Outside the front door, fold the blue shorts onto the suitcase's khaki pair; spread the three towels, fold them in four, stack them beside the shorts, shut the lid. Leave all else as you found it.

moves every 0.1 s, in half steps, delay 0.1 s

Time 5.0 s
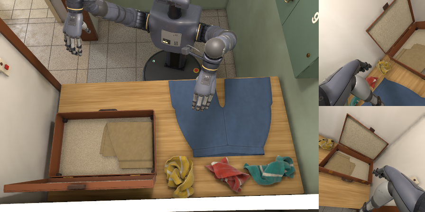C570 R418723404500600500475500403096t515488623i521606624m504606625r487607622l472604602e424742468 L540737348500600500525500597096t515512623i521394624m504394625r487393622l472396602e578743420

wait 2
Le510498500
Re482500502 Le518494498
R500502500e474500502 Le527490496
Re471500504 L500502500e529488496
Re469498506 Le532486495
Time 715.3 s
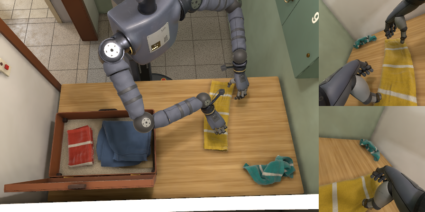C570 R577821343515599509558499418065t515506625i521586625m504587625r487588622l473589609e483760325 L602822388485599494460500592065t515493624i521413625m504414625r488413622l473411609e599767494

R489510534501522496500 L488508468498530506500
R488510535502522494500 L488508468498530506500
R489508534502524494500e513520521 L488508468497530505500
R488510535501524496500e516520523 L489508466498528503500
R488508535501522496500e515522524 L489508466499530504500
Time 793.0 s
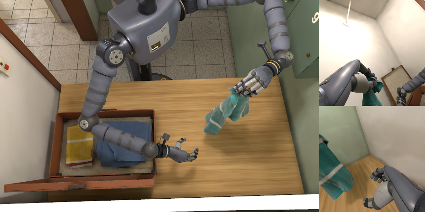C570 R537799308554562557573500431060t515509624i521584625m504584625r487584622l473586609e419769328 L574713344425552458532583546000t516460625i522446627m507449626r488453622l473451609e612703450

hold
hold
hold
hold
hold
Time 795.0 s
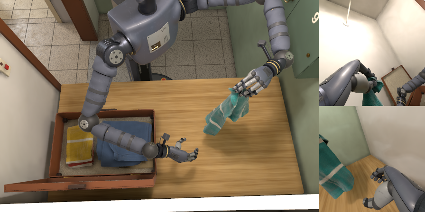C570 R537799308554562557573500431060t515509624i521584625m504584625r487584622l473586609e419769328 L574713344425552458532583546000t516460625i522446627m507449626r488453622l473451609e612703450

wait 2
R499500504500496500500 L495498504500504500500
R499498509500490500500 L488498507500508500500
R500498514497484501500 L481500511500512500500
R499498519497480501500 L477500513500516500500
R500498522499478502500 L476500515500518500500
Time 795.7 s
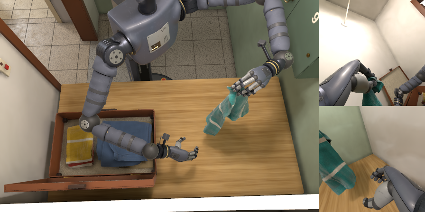C570 R536799310550562560577500436060t515509624i521584625m504584625r487584622l473586609e420769328 L572713346423552462534583544000t516460625i522446627m507449626r488453622l473451609e612703449

R500500522496478502500 L477500516500518500500
R500500522496478502500 L477500516500518500500
R500500522497478501500 L476498515500518500500
R500498522497478501500 L476498515500520500500
R500500522498478503500 L476500515500520500500
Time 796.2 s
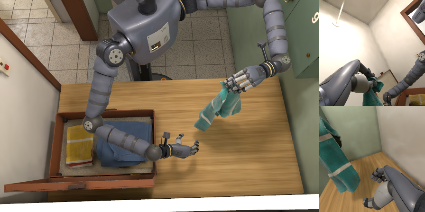C570 R536799316536565567588499453060t515509624i521584625m504584625r487584622l473586609e424771327 L565713350418552475541583538000t516460625i522446627m507449626r488453622l473451609e611703446

R501500520498478503500 L476500515500518500500
R502500518497478501500 L478500514500518500500
R503500517497478501500 L482500512500516500500
R507500514499478502500 L483500510500512500500
R509502511502478501500 L486498507500510500500
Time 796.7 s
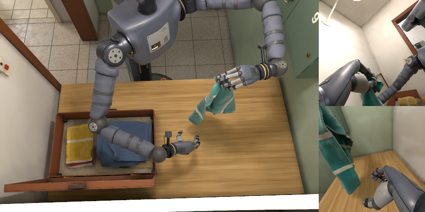C570 R535799321521567572596500473060t515509624i521584625m504584625r487584622l473586609e430771325 L559713354415552490547583531000t516460625i522446627m507448626r488453622l473451609e610704441

R510504509502478501500 L488498507500510500500
R509504508500478500500 L488500507500510500500
R509502508500478500500 L488500507500510500500
R510502509502478501500 L488500507500510500500
R510504509502478501500e542492492 L489500505500510500500
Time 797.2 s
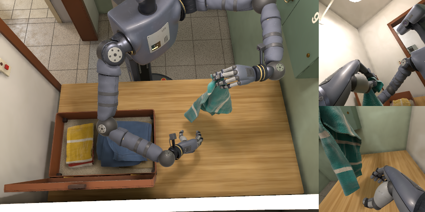C570 R537800324505566575600500493060t515509624i521584625m504584625r487584622l473586609e441772324 L556713357414552498549583526000t516460625i522446627m507448626r488453622l473451609e609704438

R510504509501478498500 L489500505500510500500
R510502509501478498500 L488500507500510500500
R510502509500478500500 L488500507500510500500
R510502509500478500500 L488498507500510500500
R509504511502478501500 L488498507500510500500
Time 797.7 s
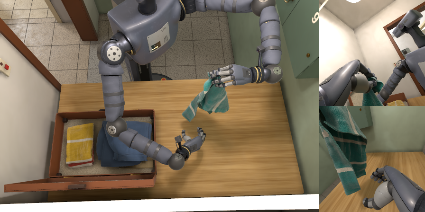C570 R540801326489565575599500514060t515509624i521584625m504584625r487584622l473586609e452771323 L553713358415552506552583521000t516459625i522446627m507448626r488453622l473451609e608704435

R510504509502478501500 L488500507498510499500
R510502509500478500500 L489500505498510499500
R509504508500478500500 L489498505500510500500
R507502507500482500500 L489498505500508500500
R506502506500488500500 L492500504500506500500
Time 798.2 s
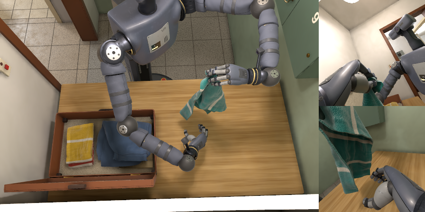C570 R542802329474564572594500534060t515509624i521584625m504584625r487584622l473586609e465768323 L550713360416552513554583516000t516459625i522446627m507448626r488453622l473451609e607704432

R502500504500494500500 L496500502500504500500
hold
hold
hold
hold
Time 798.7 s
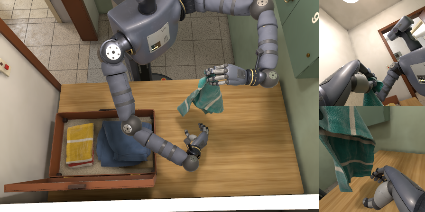C570 R542802329470564570592500540060t515509624i521584625m504584625r487584622l473586609e468768323 L549713361416552516554583515000t516459625i522446627m507448626r488453622l473451609e606704430

hold
hold
hold
hold
hold
